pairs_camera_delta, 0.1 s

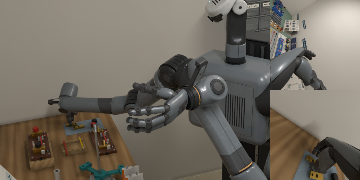R -313 145 2168, 6 91 41, -14 -40 91, 27, tips 17 25 124, 25 68 125, 6 68 124, -13 40 67. L 1 27 1107, -99 -13 2, 9 -61 79, 96, tips 17 13 122, 29 -106 123, 6 -107 125, -18 -107 121. Base. Camera 1819, -6 -91 -41

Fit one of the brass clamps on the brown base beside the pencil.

R: position x=+1 y=+12 z=+6 thumb thumb_x=+0 thumb_y=+0 thumb_z=+0 index index_x=+0 index_y=+0 index_z=+0 middle middle_x=+0 middle_y=+0 middle_z=+0 ring ring_x=+0 ring_y=+0 ring_z=-1 | L: position x=+0 y=+0 z=+0 | base forward=+0 left=+0 turn_left=+0.0
